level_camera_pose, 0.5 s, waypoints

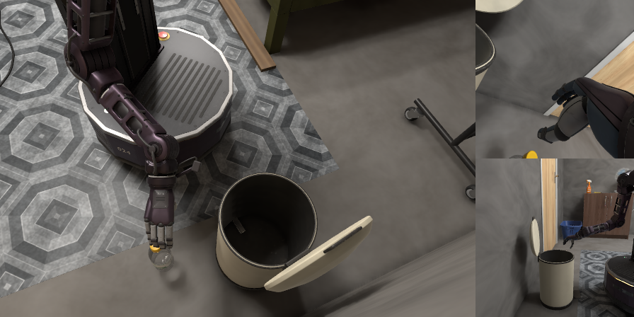R -98 792 232, 4 94 -34, 0 -34 -94, 53, tips 12 7 105, 18 72 105, 3 72 105, -10 73 102, -23 75 92. Camera 1137, 7 87 48, 100 -8 0
R475698308504594466500466406053t500500500i500500500m500500500r500500500l500500500

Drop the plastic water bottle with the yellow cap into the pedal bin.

R464718314497594467488467406054l500499500
